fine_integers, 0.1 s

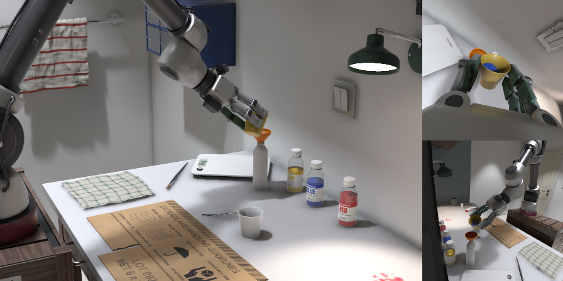R 930 66 211, 75 -14 -64, 12 -93 34, 56. Camera 150 -1327 667, 41 86 -31, 90 -43 -1
93040,6564,21136,26033,3656,11638,5563

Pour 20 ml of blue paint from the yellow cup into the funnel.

93614,6839,21135,26132,4539,10801,5408
